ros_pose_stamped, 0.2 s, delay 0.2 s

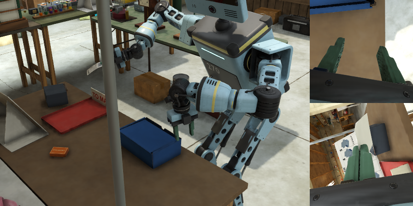R 499 -565 156, 90 -33 -27, -25 10 -96, 0. L 505 266 138, -10 2 -99, -98 14 11, 54. Base. Camera 1214 1268 956, -44 -76 -48, -86 51 -2
right_pose: {position: {x: 0.4989, y: -0.5655, z: 0.1558}, orientation: {x: -0.454, y: 0.655, z: -0.495, w: 0.347}}
right_gripper: {position: 0.0000}
left_pose: {position: {x: 0.5055, y: 0.2660, z: 0.1382}, orientation: {x: 0.653, y: -0.755, z: -0.041, w: 0.034}}
left_gripper: {position: 0.0539}
base: {forward: 0.0000, left: 0.0000, turn_left: 0.000}

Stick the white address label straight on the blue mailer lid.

right_pose: {position: {x: 0.5073, y: -0.4487, z: 0.1615}, orientation: {x: -0.436, y: 0.638, z: -0.500, w: 0.391}}
right_gripper: {position: 0.0001}
left_pose: {position: {x: 0.5923, y: 0.2268, z: 0.1697}, orientation: {x: 0.478, y: -0.879, z: 0.001, w: 0.004}}
left_gripper: {position: 0.0003}
base: {forward: 0.0002, left: -0.0002, turn_left: 0.000}
